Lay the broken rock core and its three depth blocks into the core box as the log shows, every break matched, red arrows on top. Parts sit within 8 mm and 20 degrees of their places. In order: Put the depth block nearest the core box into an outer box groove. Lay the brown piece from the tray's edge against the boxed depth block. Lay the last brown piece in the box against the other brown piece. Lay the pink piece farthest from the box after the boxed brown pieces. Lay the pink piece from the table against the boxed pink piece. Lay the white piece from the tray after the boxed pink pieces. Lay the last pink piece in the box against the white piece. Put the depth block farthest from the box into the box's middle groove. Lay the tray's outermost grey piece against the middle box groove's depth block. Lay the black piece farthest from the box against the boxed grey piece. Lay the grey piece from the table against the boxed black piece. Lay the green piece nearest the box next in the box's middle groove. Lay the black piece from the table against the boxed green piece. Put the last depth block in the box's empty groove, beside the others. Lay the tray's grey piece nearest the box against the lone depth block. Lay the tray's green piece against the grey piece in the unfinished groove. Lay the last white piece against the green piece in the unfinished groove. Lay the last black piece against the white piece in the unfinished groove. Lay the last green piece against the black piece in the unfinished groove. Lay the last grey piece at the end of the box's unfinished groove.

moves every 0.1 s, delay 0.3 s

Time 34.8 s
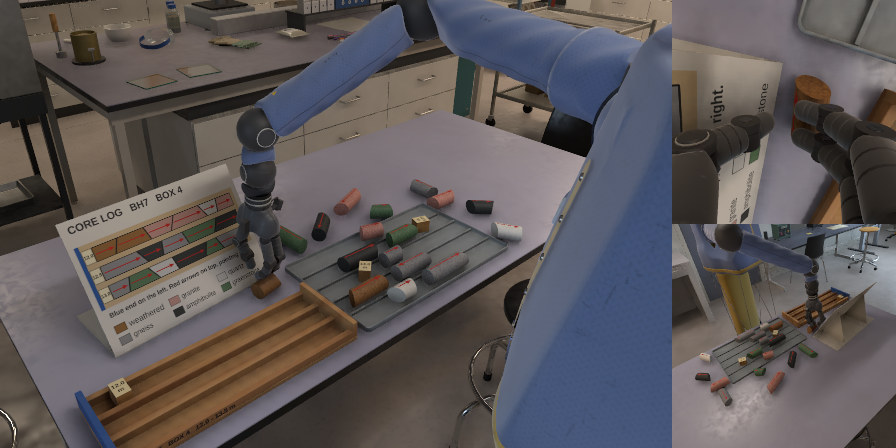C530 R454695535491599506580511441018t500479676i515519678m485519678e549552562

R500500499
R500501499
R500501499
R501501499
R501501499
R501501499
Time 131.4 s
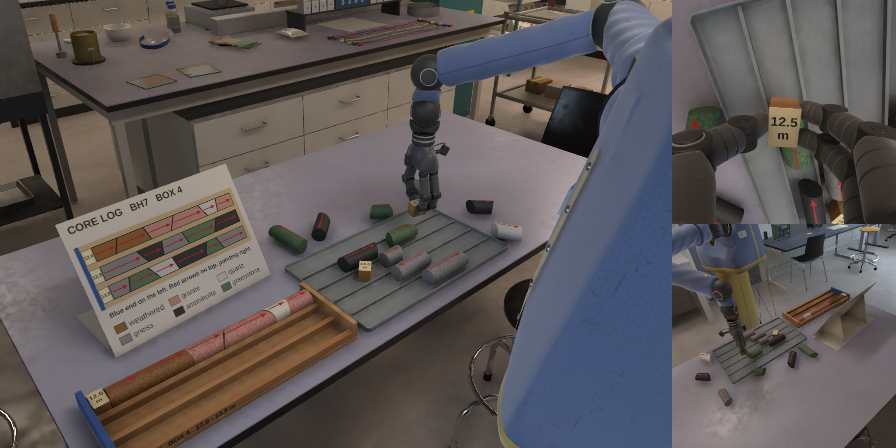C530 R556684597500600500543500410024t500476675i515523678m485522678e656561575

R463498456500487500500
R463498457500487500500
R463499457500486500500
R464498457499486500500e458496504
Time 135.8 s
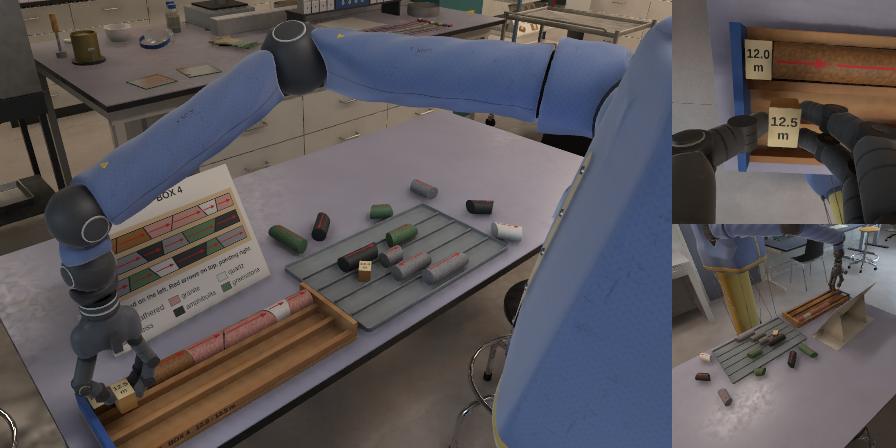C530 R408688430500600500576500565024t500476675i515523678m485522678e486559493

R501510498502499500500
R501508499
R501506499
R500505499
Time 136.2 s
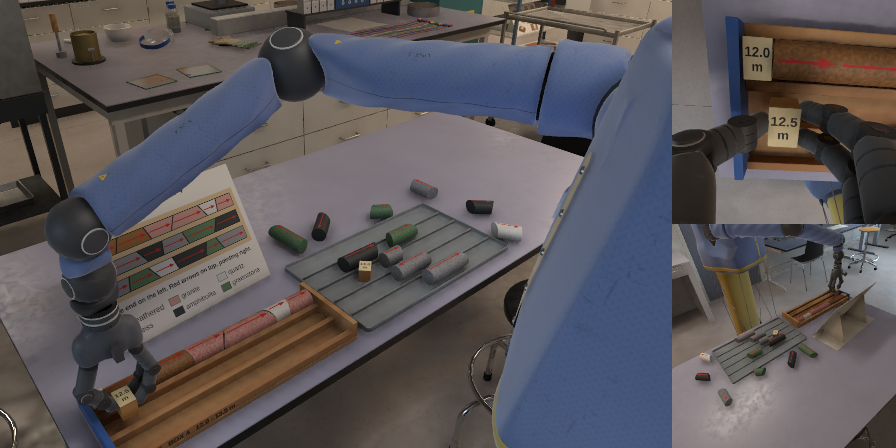C530 R408692429500600502576499565024t500476676i515522678m485522678e485561490

R500504499
R501503499
R501501499
hold
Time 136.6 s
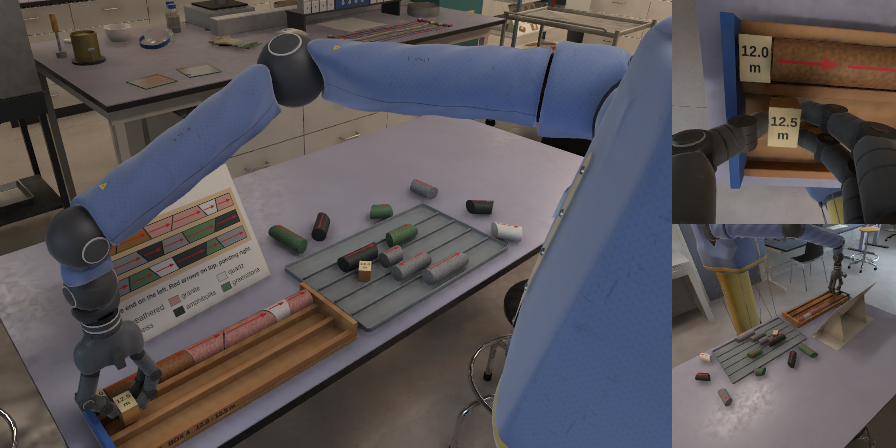C530 R408695429500600503575498566024t500476676i515522678m485522678e485563489

hold
R501502499
R501504499
R501506499
R500506499
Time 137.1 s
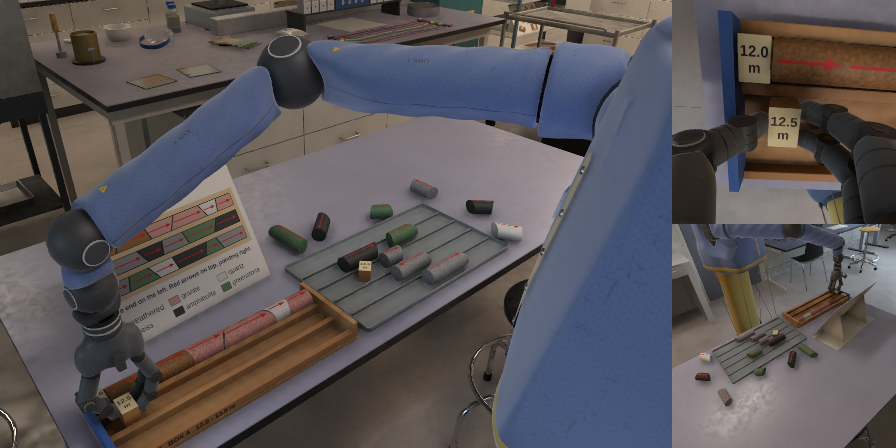C530 R408696429500600503575498566024t500476676i515522678m485522678e485563489

R500505499
R500503499
hold
hold
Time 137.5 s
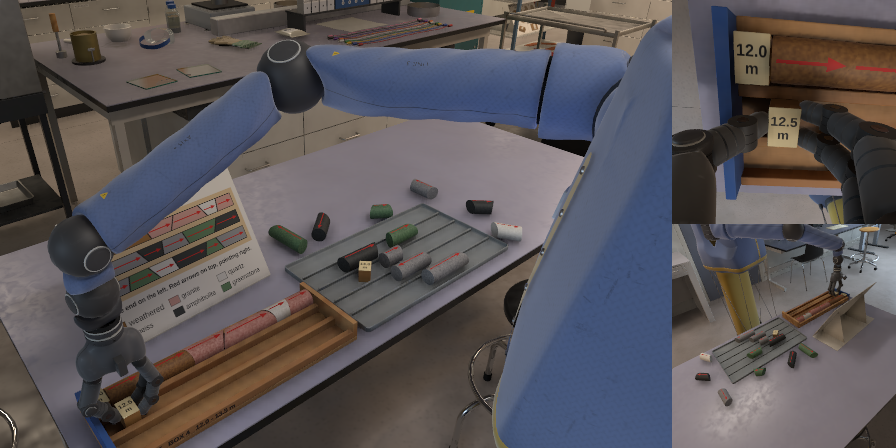C530 R408699429500600503575498566024t500476676i515522678m485522678e485565488

R500499499
hold
hold
hold
hold
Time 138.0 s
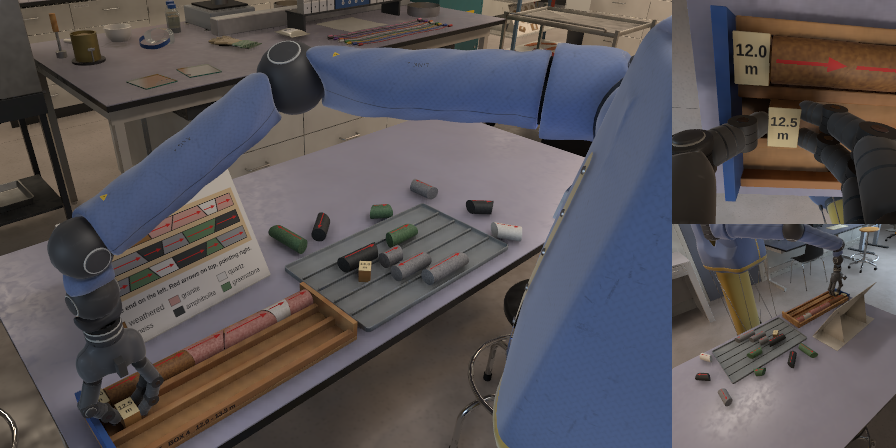C530 R408699429500600503575498566024t500476676i515522678m485522678e485566488

hold
hold
R501499499
hold
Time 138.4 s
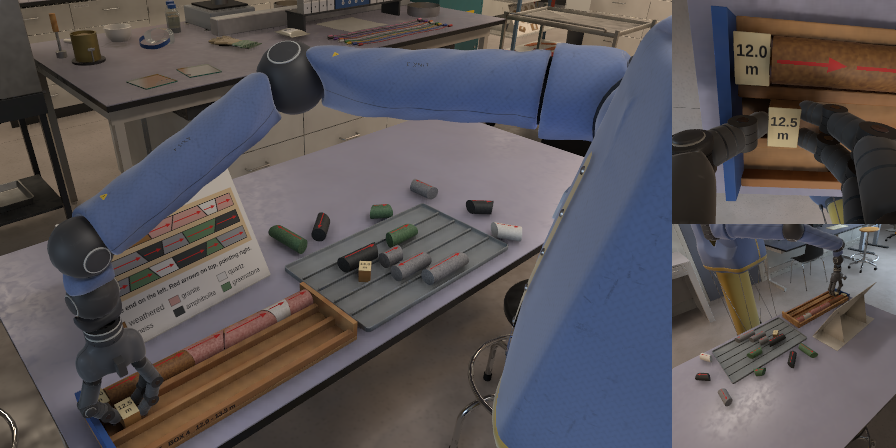C530 R408699429500600503575498566024t500476676i515522678m485522678e485566488

Rt500514495i500488496m500488496
R501501499t500501500i500499500m500499500
R501502499t500499500i500502500m500501500
Rt500498500i500503500m500503500
Rt500498499i500505500m500504499
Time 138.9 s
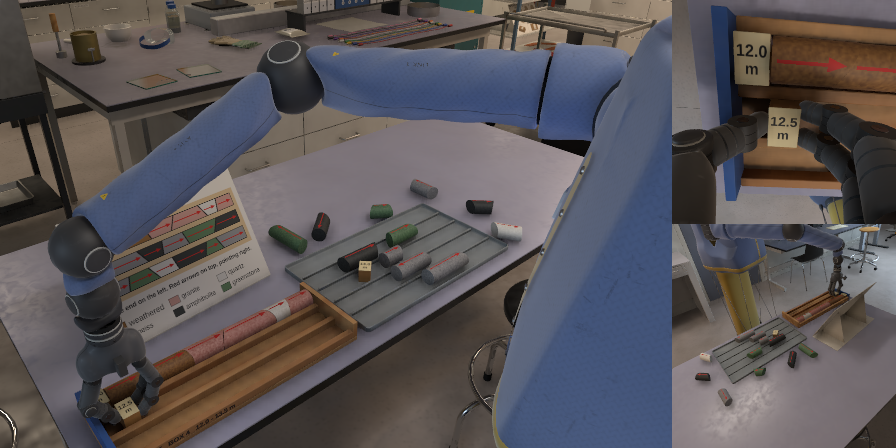C530 R408699429500600503575498566024t500476676i515522678m485522678e485566488

Rm500503500
Rt500499499i500505501
Ri500506502
R501500499t500501500i500507502
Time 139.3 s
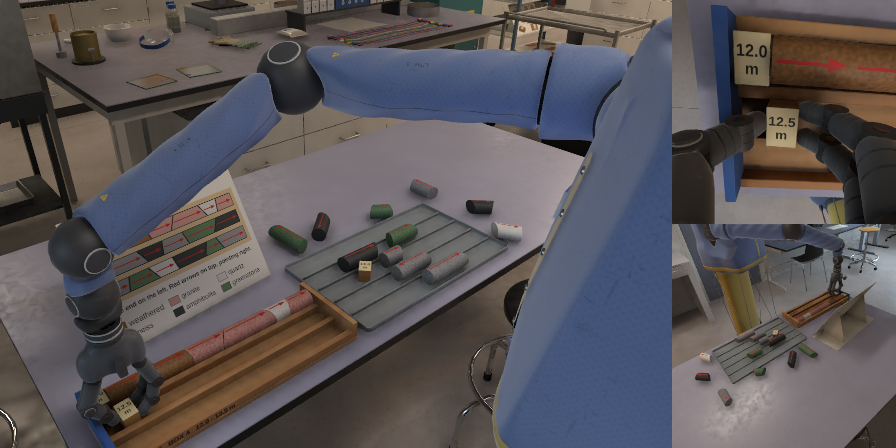C530 R408700429500600503575498566029t500472676i515523676m485525678e485566488

R501499499t500501500i500507503
R501493499i500508503
R501483499i500508503
R505472503500501499500i500503501m500501500
R514466508500503499500t500499500i500498499m500502500
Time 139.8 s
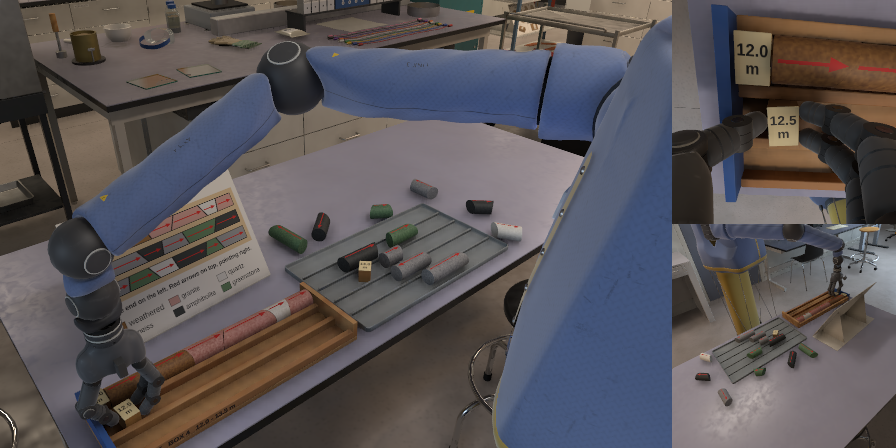C530 R408700429500600503575498566031t500472676i515524676m485526678e485566488

R527468519500506500500t500499501
R542478529500511500500t500498501
R551489538500514499500
R555496540499515499500
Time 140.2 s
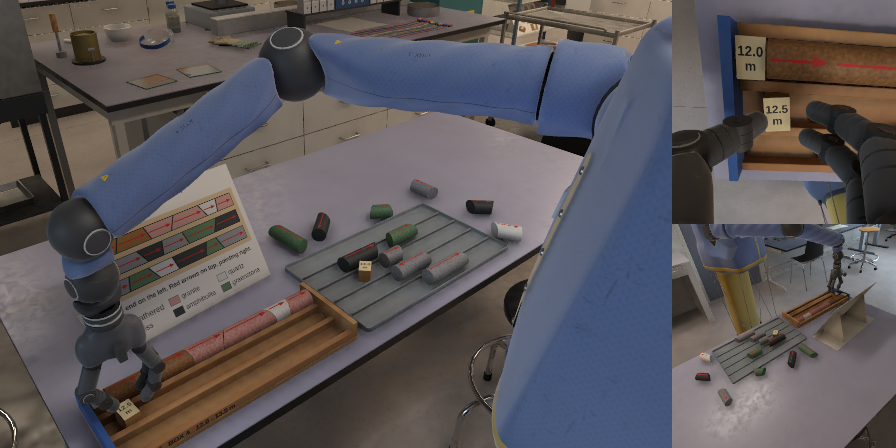C530 R410690431500600503576498564034t500472676i515531679m485527678e486559492

R557499540499516498500
R558500540500516498500e537502552
R557500540500516498500e540501551
R558500540500516499500e543502549
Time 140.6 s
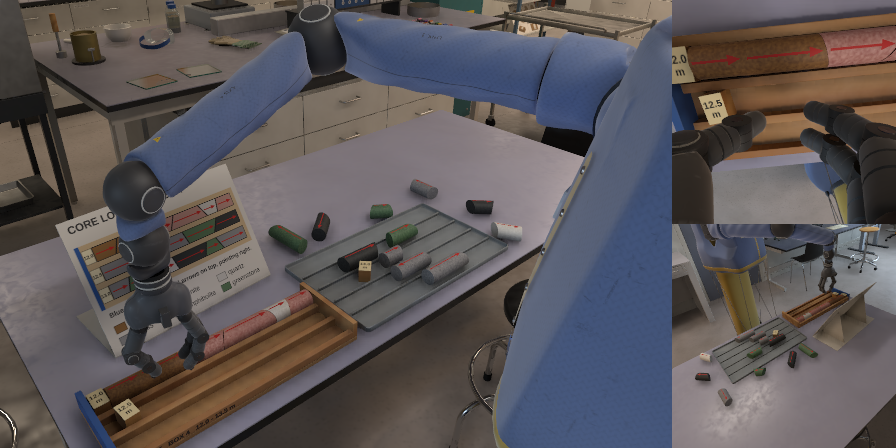C530 R429684445500600503587499550036t500470676i515529678m485528678e498556515

R557500540500516498500e545503547
R557500540500516498500e547503544
R557500540500516498500e552502545
R557500540500516499500e556503543
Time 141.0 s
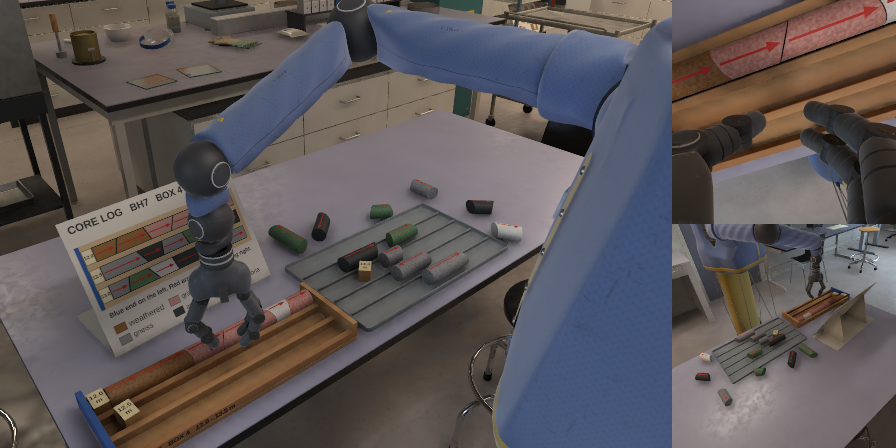C530 R453684462501600502596499529036t500470676i515529678m485528678e515556537

R557500540500516499500e559502541
R556499540500515498500
R556499539500515498500
R557500539500516499500
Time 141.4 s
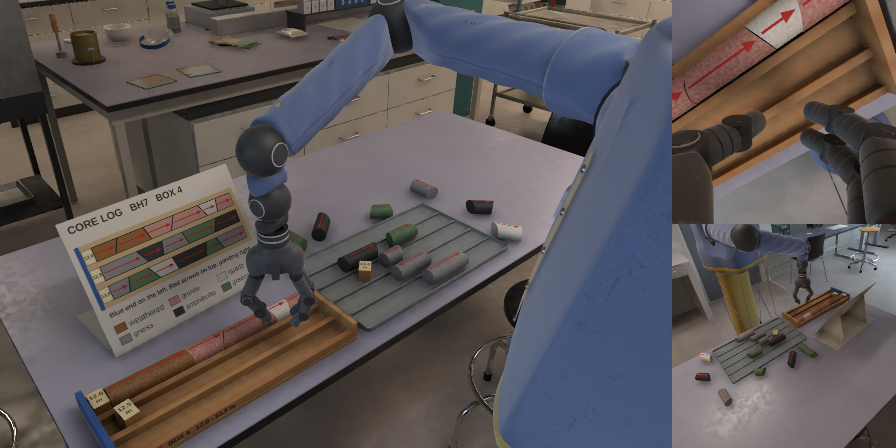C530 R476684479502600501600498506036t500470676i515529678m485528678e537556556

R556498540500516499500e573503529
R556499539500516499500e575500525
R556499539500516499500e578500521
R555497539500516499500e580502516
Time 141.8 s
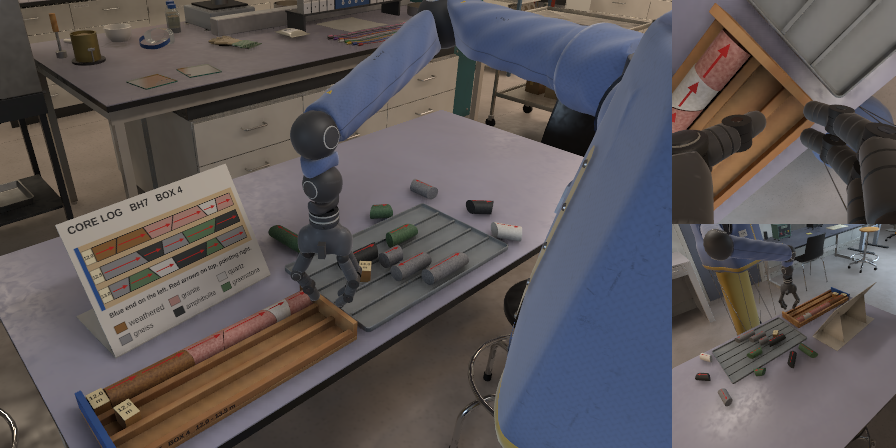C530 R500684497503600500598497483036t500470676i515529678m485528678e564557570

R555500538500515499500e581504511
R554500538500515499500e582505506
R553498538500515499500e582504501
R554499537500515499500e584505496
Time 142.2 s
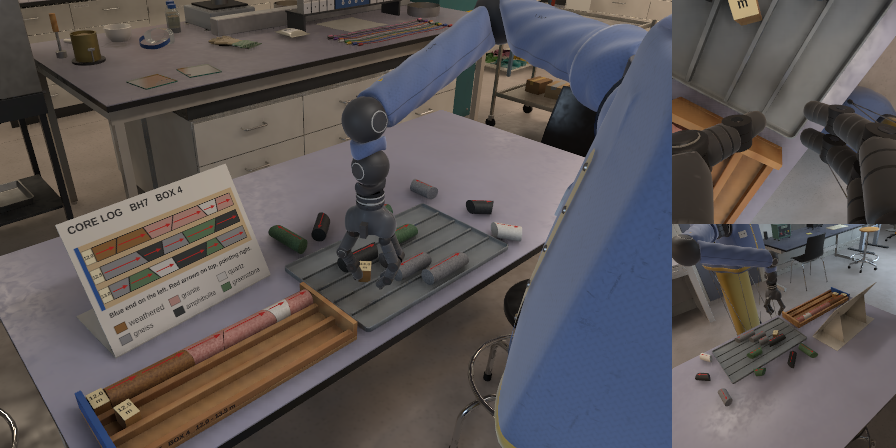C530 R523684514503600498592496461036t500470676i515529678m485528678e597557579

R553499536500515499500e581506491
R552500537500515499500e580508487
R549503534500513499500e572508484
R542508529500511500500
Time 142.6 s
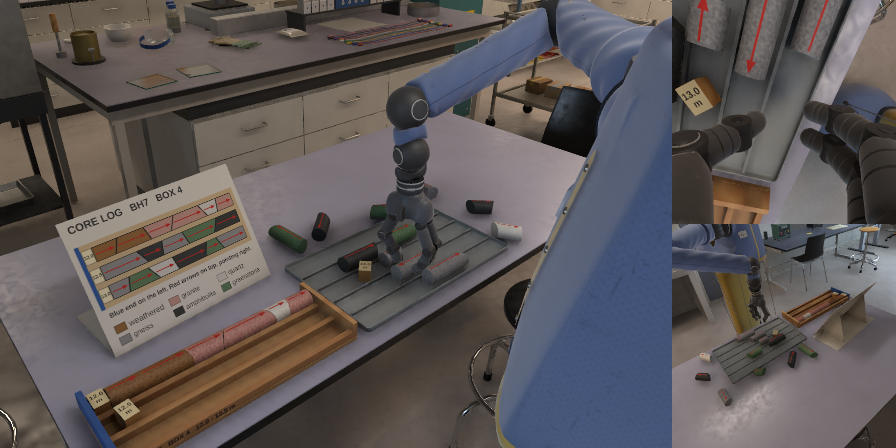C530 R546684530503600497581496442036t500470676i515529678m485528678e631559580

R531511522501508500500
R519513513501505499500
R509512505
R503506501
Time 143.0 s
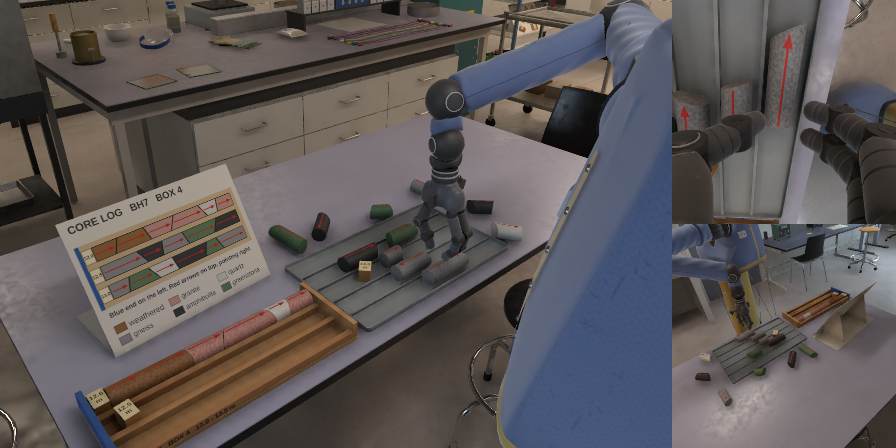C530 R566686545503600495568495427036t500470676i515529678m485528678e661562573

R501501499
hold
hold
R500502500t500494500i500505500m500506500
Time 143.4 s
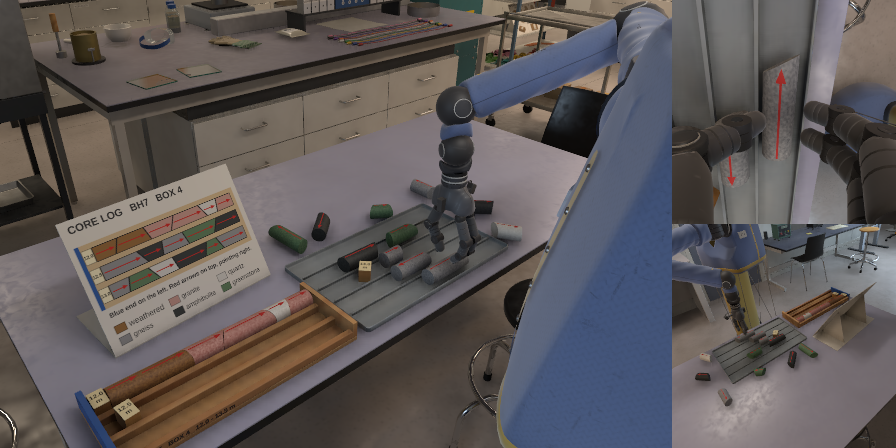C530 R572691549503600496565495424036t500470676i515529678m485528678e666564572

R499506501
R499508501i500505500
R499509501
R500513501
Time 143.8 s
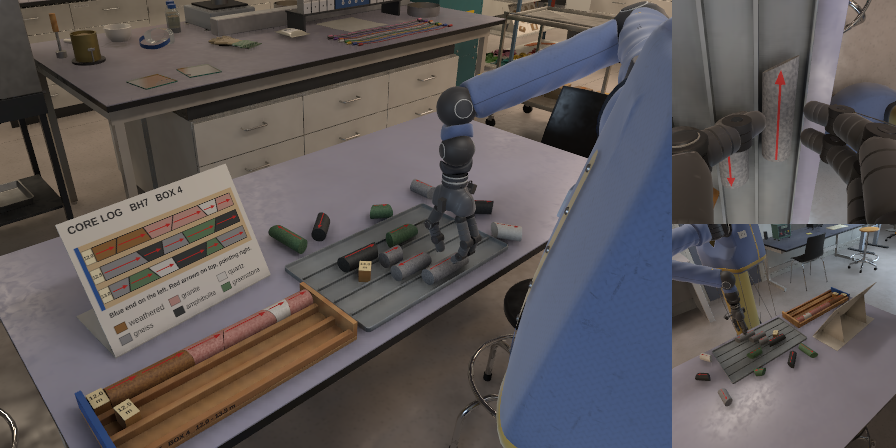C530 R572692549503600496565495424037t500469677i515529678m485529678e666564572

R500517500501501500500
R501516499
R500512498
R501506499
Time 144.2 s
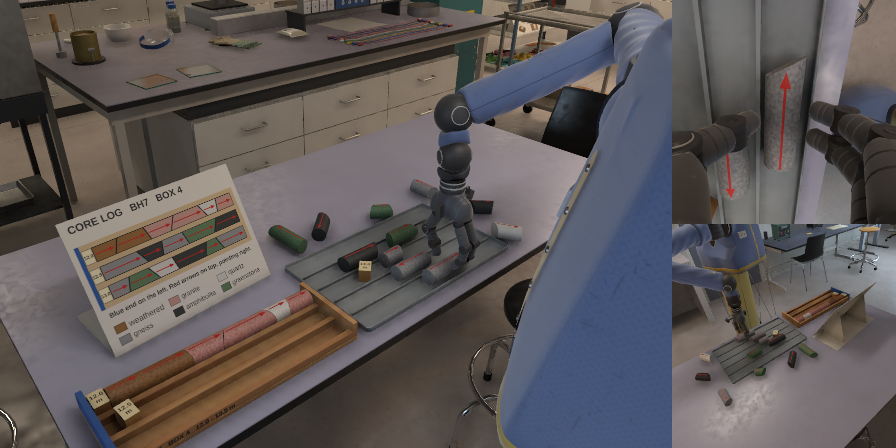C530 R571697550503600496565495424047t500465677i515534678m485534678e664565572

R500501499500500501500
R500499499
hold
Rt500504500i500496500m500496500
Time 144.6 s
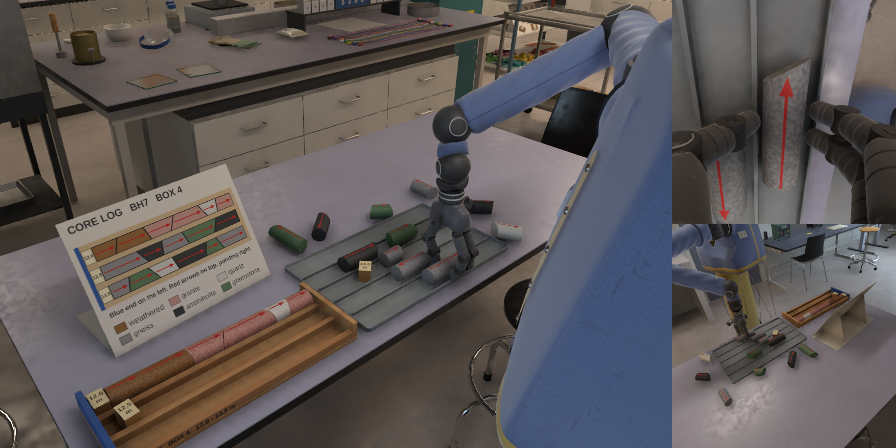C530 R571702550504600496564495424047t500465677i515534678m485534678e662566573

Rt500505500m500495500
Ri500495500
Rt500505500i500496500m500495500
Rt500501500i500499500m500499500
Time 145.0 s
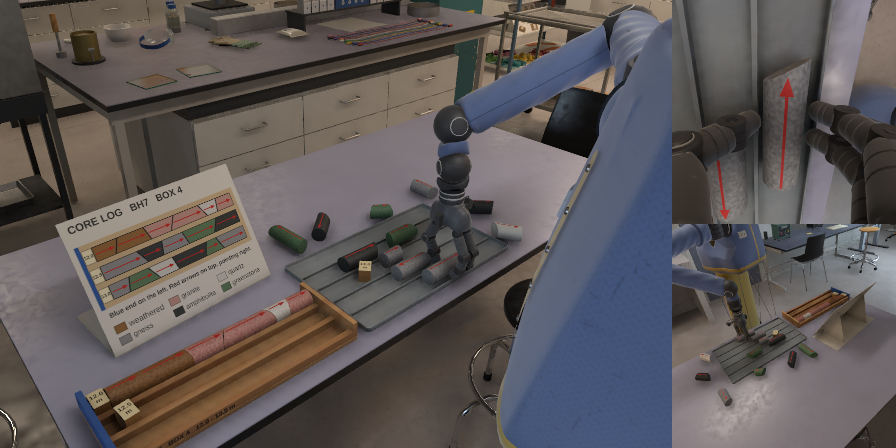C530 R571702550503600496564495424044t500466676i515533678m485533678e662566573

Rt500511497i500492498m500492498
Rt500522492i500484495m500484495
Rt500530487i500477492m500477492
Rt500529488
Rt500529488i500477492m500477492
R501496499
R501489499
